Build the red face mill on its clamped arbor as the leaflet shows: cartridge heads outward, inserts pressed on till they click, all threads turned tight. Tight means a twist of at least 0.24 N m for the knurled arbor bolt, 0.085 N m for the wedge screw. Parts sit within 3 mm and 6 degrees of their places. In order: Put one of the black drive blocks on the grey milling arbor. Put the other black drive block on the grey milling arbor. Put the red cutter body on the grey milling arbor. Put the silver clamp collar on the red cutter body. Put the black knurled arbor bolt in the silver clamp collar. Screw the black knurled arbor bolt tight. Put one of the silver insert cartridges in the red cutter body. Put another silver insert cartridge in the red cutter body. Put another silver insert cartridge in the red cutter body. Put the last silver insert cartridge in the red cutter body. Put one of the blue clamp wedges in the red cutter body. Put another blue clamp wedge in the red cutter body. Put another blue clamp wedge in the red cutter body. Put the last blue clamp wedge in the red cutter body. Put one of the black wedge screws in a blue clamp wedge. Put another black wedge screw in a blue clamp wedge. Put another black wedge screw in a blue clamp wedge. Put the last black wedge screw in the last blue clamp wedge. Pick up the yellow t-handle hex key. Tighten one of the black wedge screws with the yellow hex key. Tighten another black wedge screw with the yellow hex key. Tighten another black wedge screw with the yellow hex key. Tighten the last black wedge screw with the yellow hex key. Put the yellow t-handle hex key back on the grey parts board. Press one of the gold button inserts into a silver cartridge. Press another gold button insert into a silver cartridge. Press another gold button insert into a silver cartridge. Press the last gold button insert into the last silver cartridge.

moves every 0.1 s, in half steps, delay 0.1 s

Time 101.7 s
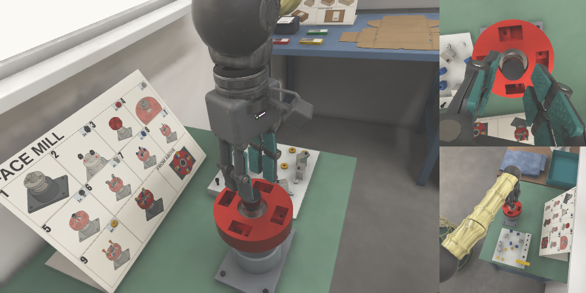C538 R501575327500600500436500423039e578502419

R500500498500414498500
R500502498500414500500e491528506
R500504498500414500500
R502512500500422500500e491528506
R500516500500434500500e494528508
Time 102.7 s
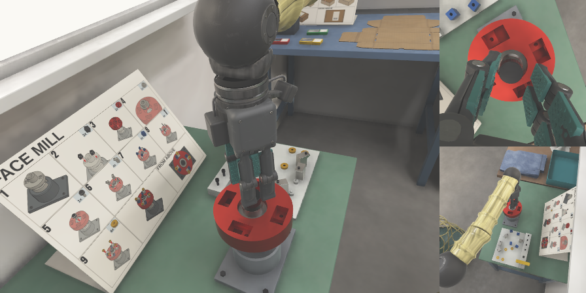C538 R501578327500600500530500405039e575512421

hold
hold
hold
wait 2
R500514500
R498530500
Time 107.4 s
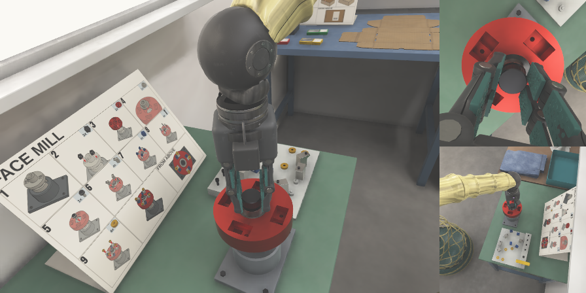C538 R501585327500600500597500478029e591465377

hold
R502494500500502500500
hold
hold
R502494500500500500510
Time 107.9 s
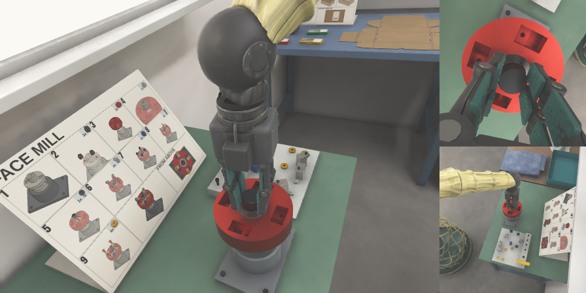C538 R501585327500600500595500468030e591464375

R502494500500500500509
hold
hold
R498502500500488500500
R500502500500444500500e487518542
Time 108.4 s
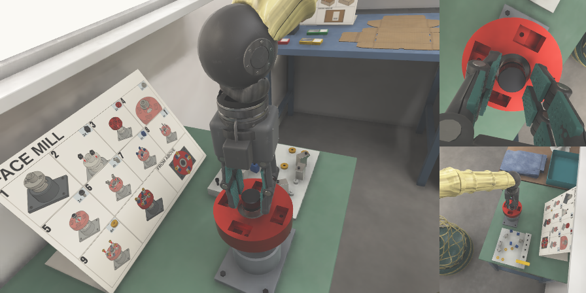C538 R501585327500600500596500472039e591464375

R502500500500404500500
R500502502500386500500e480538572
R500502500500384500500
R500500498500384500500e480546566
R500500498500384500500e480548564
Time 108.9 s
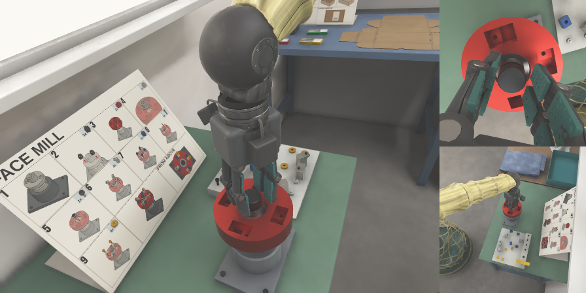C538 R501585326499600500566500575039e586473393

R500500500500386500500e480548556
R500500500502388500500
R500500500502390500500e483546543
R501500498500390500500
R500502500500392498500e486548538
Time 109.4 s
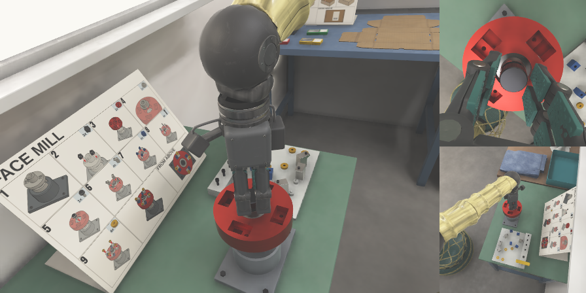C538 R501585327499600500467500594039e582486407

R500502500500392498500
R500502498500394500500e488544529
R501500498500394500500
R502500500500394500500e489540523
R500500500500394500500
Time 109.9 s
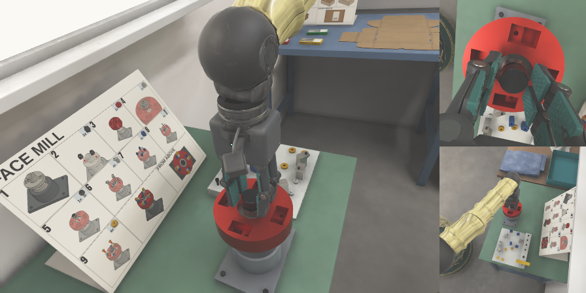C538 R501585327500600499402500521039e579497414

R500502500500394500500e490538521
R500500498500394500500e490538517
R500500500502396500500e491536514
R500500500502396500500
R501500498500398500500e493532512
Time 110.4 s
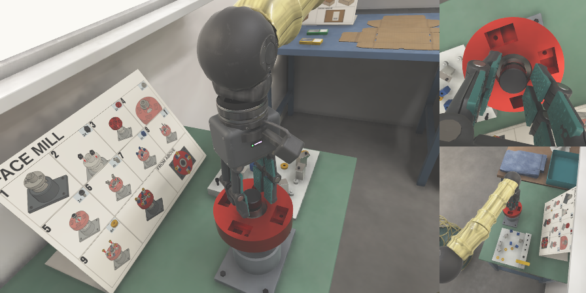C538 R501585327500600500423500436039e576507419

R501502498500400500500
R500502500500398500500e494530510
R500500500500398498500
R500500500500400498500e494528508
R500498500500412500500
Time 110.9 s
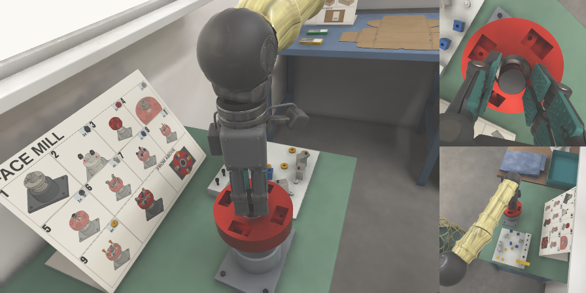C538 R501585327501600500508500400039e575515421

R502502500500448500500
hold
hold
hold
R500498500500500500461
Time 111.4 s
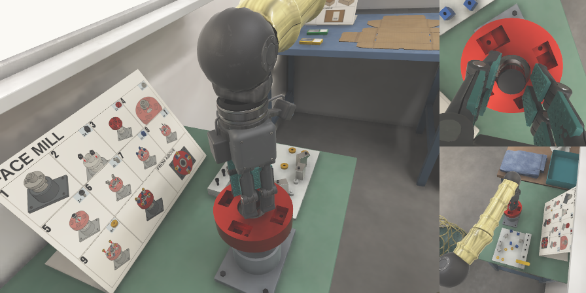C538 R501585327501600500531500405038e574516422

hold
hold
hold
R500500498500514500500e500504500
R500500498500552500500
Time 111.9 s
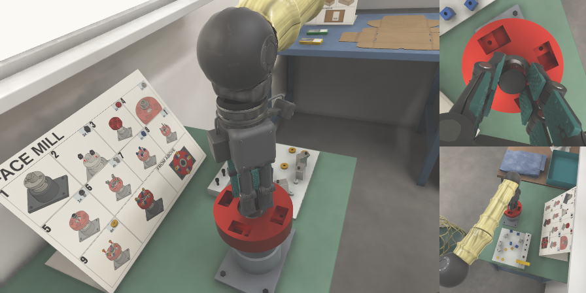C538 R501585327501600500527500404030e574516422

R500500498500586500500e505478495
R500500498500600502500e505478495
R500500500500600502500
R500500500500600500500e506472490
R500500500500602500500e504474489
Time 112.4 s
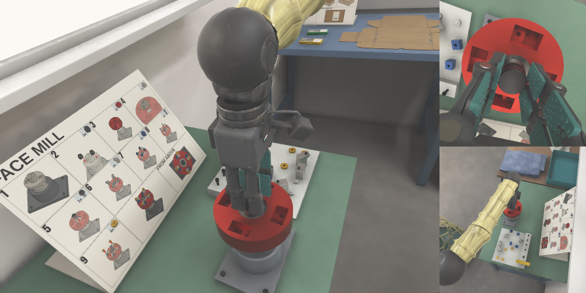C538 R501585327501600500442500419030e576509420

R500500500500602500500
R500500500500604500500e507468488
R500498500500606502500e507468488
R502498500502606501500
R502498501500606500500e510462481
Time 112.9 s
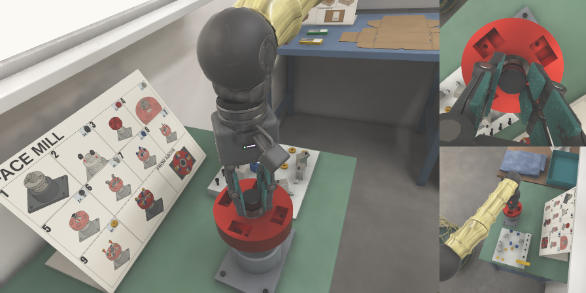C538 R501585326500600499401500515030e578500416

R502498501500606500500e510464481
R502498501500608500500e509462477
R502498501502606500500
R502498500502606500500e511458469
R502498500502608500500
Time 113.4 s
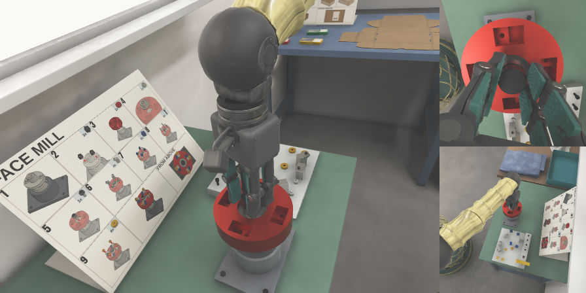C538 R501585327499600499460500592030e581490410

R504498499500610500500e512456464
R504498499500612500500
R504498499500612498500e514456456
R504498499500612498500e514458454
R504496499500614500500e517454449
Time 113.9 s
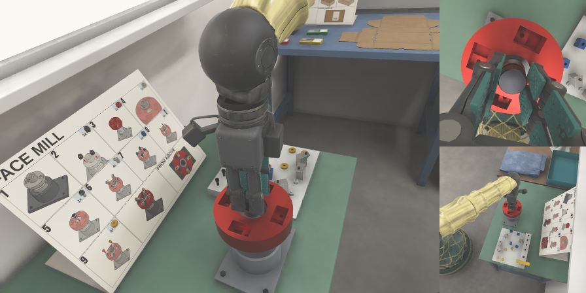C538 R501585327499600500551501586030e585478399

R504496499500618500500
R502496500500616500500e518456436
R501496498500616500500
R501496498500616500500e520460428
R501494498502598500500
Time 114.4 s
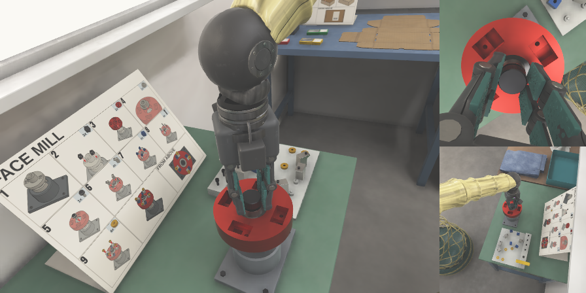C538 R501586327500600500598500482029e590466381

R502494500502554500500
hold
hold
R500494500500500500510
R502494500500500500509
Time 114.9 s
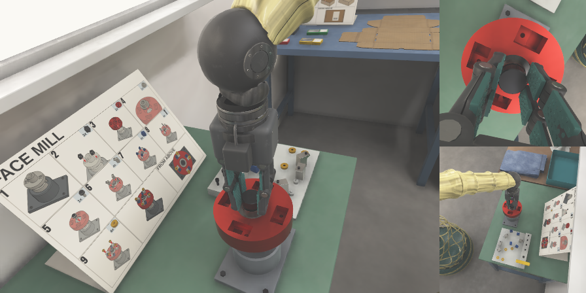C538 R501585327500600500595500468039e591464376

R502496500
hold
R500502498500496500500
R500500498500460500500e491514533
R500500500500412500500
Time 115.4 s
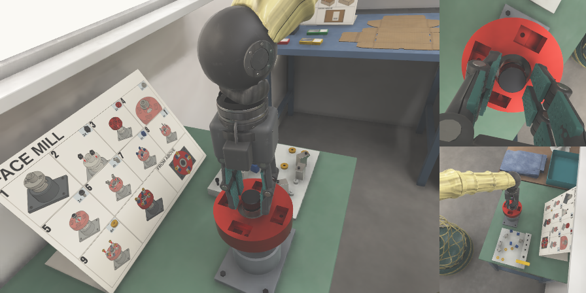C538 R501585326500600500599500489039e590465379

R499502504500388500500e480538572
R500502500500384500500
R501500498500384500500e480546566
R501500498500384500500
R500502502500386500500e482548555
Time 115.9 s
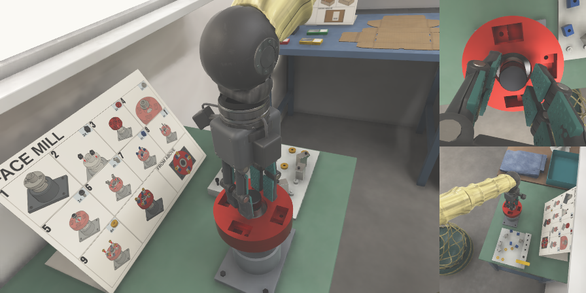C538 R501585326499600500562500578039e585476397

R500502500502388500500
R500500498502388500500e482548545
R500500498500390498500
R500502502500390498500e487548540
R500502500500392500500
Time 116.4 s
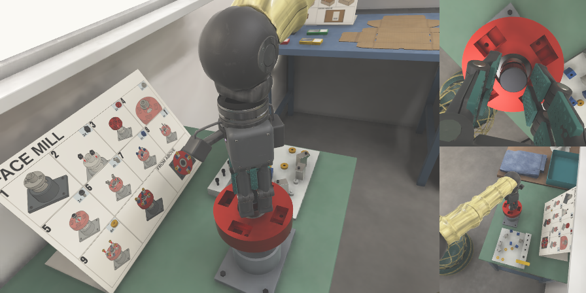C538 R501585327500600500462500593039e581489409

R500500498500394500500e488542529
R501500498500392500500
R500502500500394500500e489540523
R500500500500394500500e488542519
R501500498502394500500e490540519
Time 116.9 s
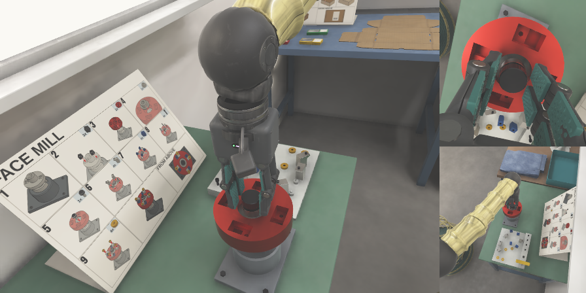C538 R501585327500600499401500517039e578500416

R501500498500394500500
R500500500500394500500e491534512
R500500502500396500500
R500500500500398500500e492532510
R501500498502398500500
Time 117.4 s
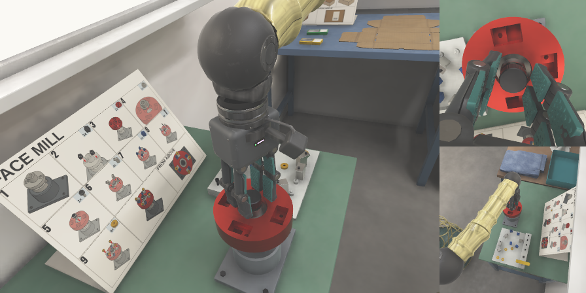C538 R501585327500600500432500426039e576509420

R500502498500398500500e491530506
R501500498500400498500e494532512
R500502500500398500500
R500500500500404500500e495524505
R502500500500438500500
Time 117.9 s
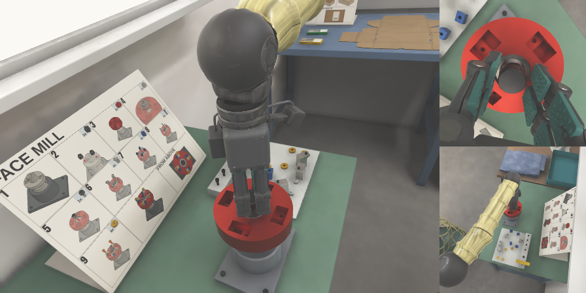C538 R501585327500600500521500402039e574516422

R500500500500478500500
hold
hold
R500500500500500500461
hold
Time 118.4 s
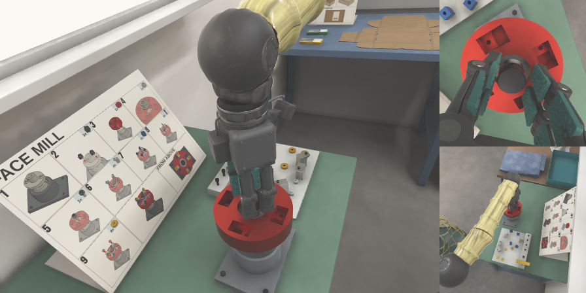C538 R501585327500600500531500405032e574517422

hold
hold
R501500498500520500500
R501500498500560500500e501486494
R501500498500590500500e503482493
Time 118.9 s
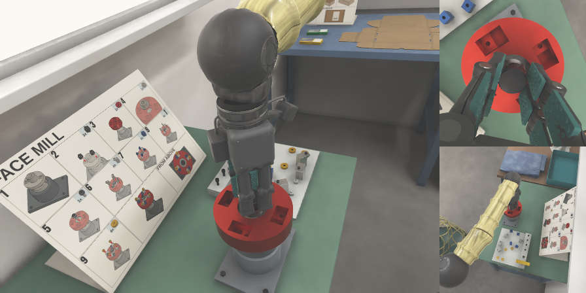C538 R501585327500600500510500401029e575515421

R502500500500600500500
R502500500500602500500e504474493
R502500500500602500500
R502500500500602500500e506472490
R502500500500604500500e506474488
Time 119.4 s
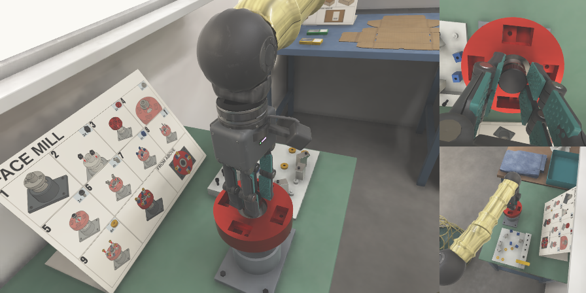C538 R501585327500600499424500434029e576508419

R502498500500604500500e507470488
R502498500500608500500
R502498500500608500500e506464480
R502498500502608500500e508466482
R502498500502608500500
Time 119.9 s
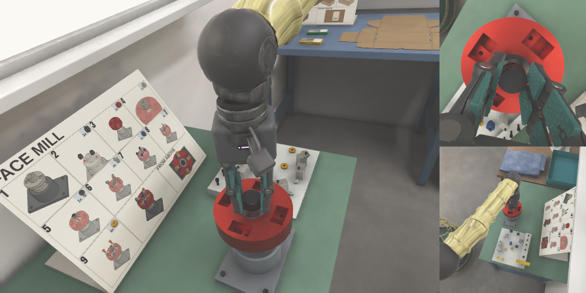C538 R501585327500600499408500538029e578499415

R502498500500606500500e509460477
R502498500500606500500e509462477
R502498500500608500500e510458471
R502498500500610500500e513456466
R502498500502610500500e512456464
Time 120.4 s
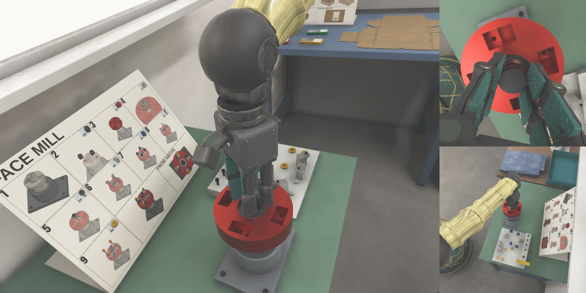C538 R501586327499600499485500599029e581488408

R502498500500610500500
R502498500500612500500e514454456
R502496500500612500500
R502496500500614500500e516454447
R502496500502616500500
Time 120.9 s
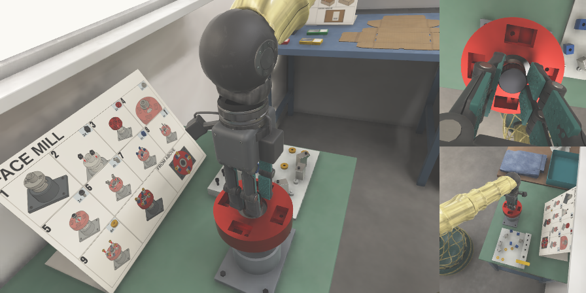C538 R501586327500600500572501569029e585476396

R502496500500618500500e518456436
R502496500500618500500
R502496500502616500500e518460428
R502494500502590500500
R502494500502542500500
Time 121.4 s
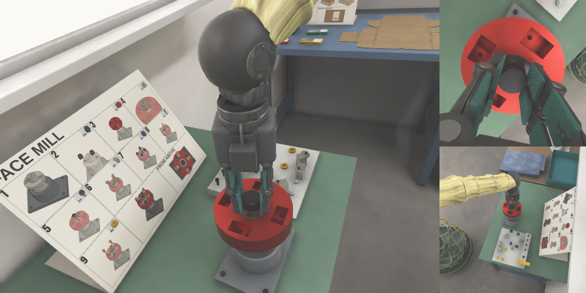C538 R501586327500600500595500470029e590466379

hold
R502494500500500500500
hold
R502494500500500500510
hold
hold
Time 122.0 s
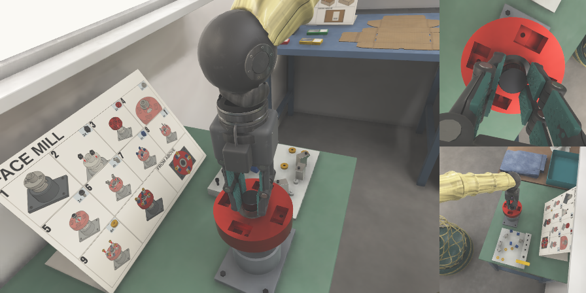C538 R501585327500600500595500468039e590465378

R500500500
R498502500500472500500
R500502500500424500500e487526548
R500500500500394500500e481538570
R500500502500386500500
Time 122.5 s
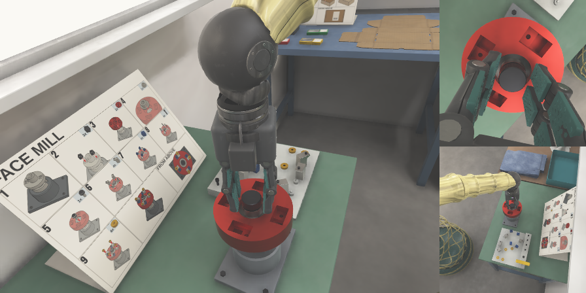C538 R501585327500600500600500505039e588469387

R500500500502384500500e480544564
R501500498502384500500
R500502498500384500500e482548555
R500502500500386498500
R500500500500390498500e484548545
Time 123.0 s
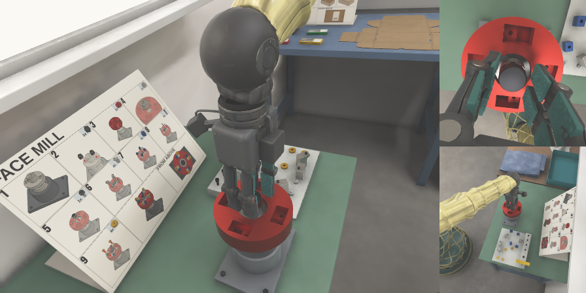C538 R501585327500600500531500595039e583481402

R500500498500388500500
R500502500500390500500e486546538
R501500498500392500500
R500500500500394500500e488544529
R502500500500394500500
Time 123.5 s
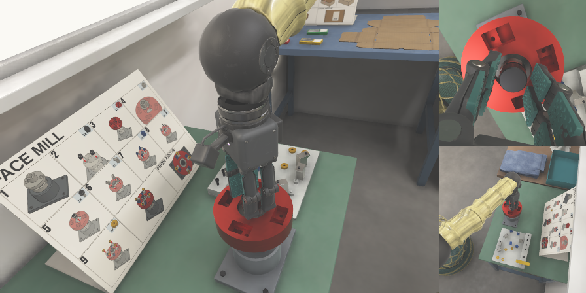C538 R501585327500600499441500581039e580493412

R500502500500392500500e489542523
R500500498500394500500e488540521
R501502498502394500500e488540517
R500500498502394500500
R500500500500394500500e493534514
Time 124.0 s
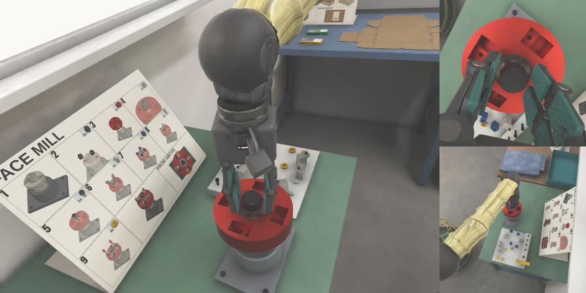C538 R501585327500600500401500483039e577504417

R500500500500394498500
R500500500500398500500e493532512
R501500498500398500500
R501500498500398500500e494530510
R502500500500398500500
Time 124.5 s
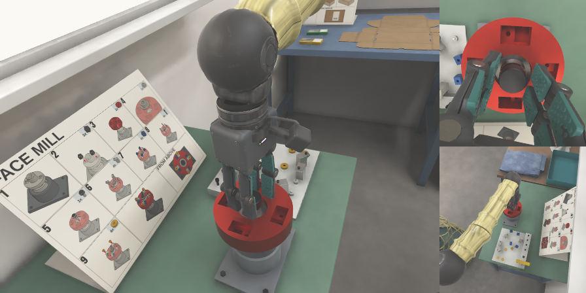C538 R501585327500600500451500413039e575512420

R500502500500400500500e494528508
R500500500500400500500e493528506
R500502500502424500500
R500500500500466500500
hold
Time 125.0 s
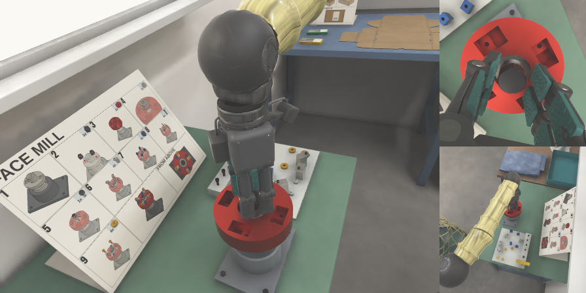C538 R501585327500600500530500405039e574517422

hold
R500500500500502500461
hold
hold
hold
